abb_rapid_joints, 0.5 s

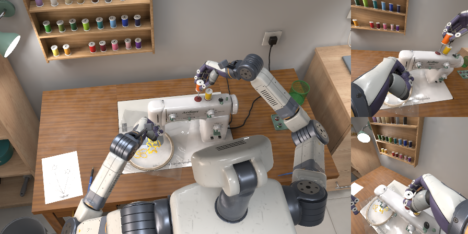R joints 62 28 -42 95 67 -73 45, 613 -34 338, -13 56 -82, 96 26 3, 18, tips 16 30 124, 21 62 126, 4 64 126, -13 57 122, -28 58 109. L joints 13 39 -13 134 43 -71 68, 482 133 241, 12 -69 -71, -99 -17 0, 0, tips 22 -44 80, 17 -47 124, 6 -43 74, -10 -40 67, -22 -38 60. Torso joints 709. Camera -271 192 1402, 57 -9 -82, -13 -99 1
T_ROB_R: MoveAbsJ [62.0,28.4,-41.8,95.3,66.9,-72.6,45.2], vmax, fine, tool0;
T_ROB_R: g_MoveTo 18.1;
T_ROB_R: Set_thumb [15.6,30.1,124.0];
T_ROB_R: Set_index [21.3,62.3,125.5];
T_ROB_R: Set_middle [4.1,64.2,125.7];
T_ROB_R: Set_ring [-12.5,56.6,121.8];
T_ROB_R: Set_little [-28.0,58.4,109.5];
T_ROB_L: MoveAbsJ [13.2,38.6,-13.3,133.5,43.5,-71.0,67.7], vmax, fine, tool0;
T_ROB_L: g_MoveTo 0.0;
T_ROB_L: Set_thumb [21.5,-44.2,80.3];
T_ROB_L: Set_index [17.3,-47.3,124.4];
T_ROB_L: Set_middle [5.9,-43.4,74.2];
T_ROB_L: Set_ring [-10.1,-40.3,66.5];
T_ROB_L: Set_little [-22.2,-38.3,59.6];
Set_torso [709.0];

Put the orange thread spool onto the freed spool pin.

T_ROB_R: MoveAbsJ [61.6,28.2,-42.2,94.9,66.7,-72.4,45.0], vmax, fine, tool0;
T_ROB_R: g_MoveTo 3.6;
T_ROB_R: Set_thumb [16.8,52.5,116.5];
T_ROB_R: Set_index [20.3,47.9,120.5];
T_ROB_R: Set_middle [4.3,55.1,122.4];
T_ROB_R: Set_ring [-12.6,56.5,121.8];
T_ROB_L: Set_thumb [22.1,-44.2,80.6];
T_ROB_L: Set_index [17.1,-47.0,124.4];
T_ROB_L: Set_middle [5.9,-43.4,74.1];
T_ROB_L: Set_ring [-10.2,-40.3,66.4];
T_ROB_L: Set_little [-22.1,-38.3,59.6];
